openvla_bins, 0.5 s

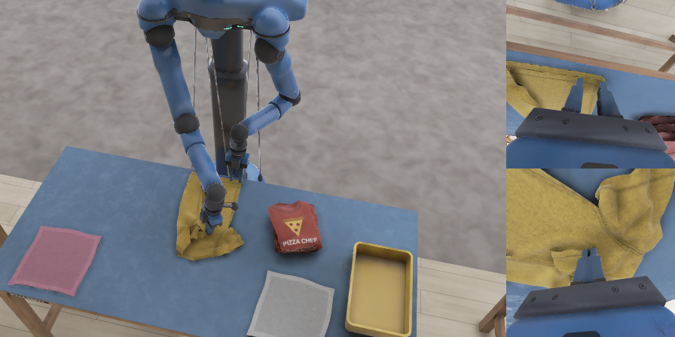R -175 246 1963, -17 70 70, 46 68 -57, 3. L -73 42 2131, -7 84 54, 98 17 -13, 28. Base. Camera 1691, 1 -64 -77

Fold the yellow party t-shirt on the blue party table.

121 113 110 130 128 128 0 128 128 128 128 128 128 77 128 128 128
